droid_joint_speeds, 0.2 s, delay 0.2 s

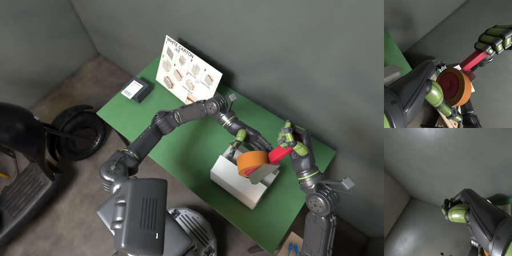R joints 74 47 -31 102 126 -37 80, 452 -113 684, -31 87 39, 93 36 -4, 0, tips 36 66 101, 21 42 64, 6 41 64, -10 37 61, -23 35 60. L joints 70 18 -40 94 109 -63 74, 414 -96 503, -67 -75 -2, -71 63 31, 96, tips 15 27 114, 21 -121 114, 4 -122 115, -13 -123 112, -29 -119 91. Torso joints 450. Base. Camera 100 -214 1311, 27 37 -89, 72 -69 -7

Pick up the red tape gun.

[-0.01, 0.01, 0.01, 0.00, 0.01, 0.00, 0.00, 1.00, 0.000, 0.000, 0.000, 0.000, 0.000, 0.000, 0.000, 0.000, 0.000, 0.000, 0.000, 0.000, 0.000, 0.000, 0.000, 0.05, 0.07, 0.14, -0.38, 0.19, -0.30, -0.32, 0.00, 0.000, 0.000, 0.000, 0.000, 0.000, 0.000, 0.000, 0.000, 0.000, 0.000, 0.000, 0.000, 0.000, 0.000, 0.000, 0.000, 0.000, 0.000, 0.00]
